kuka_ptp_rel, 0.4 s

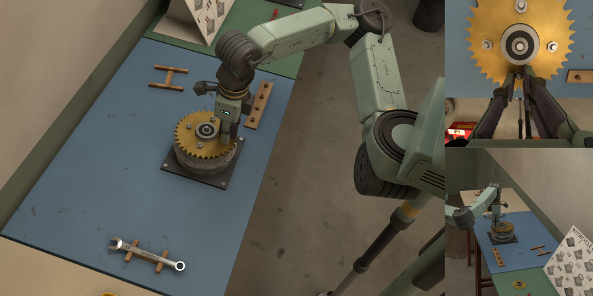R joints 67 102 -72 129 -70 96 55, 576 -2 105, 0 0 -100, 16 -99 0, 13. Torso joints 618. Base. Camera 337 621 903, 23 -57 -79, -89 -46 8

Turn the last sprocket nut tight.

PTP_REL {A1 1.08, A2 5.80, A3 -2.91, A4 -0.10, A5 2.46, A6 -5.91, A7 42.33}
GRIP(8.8)
SET_torso({t1 2.0})
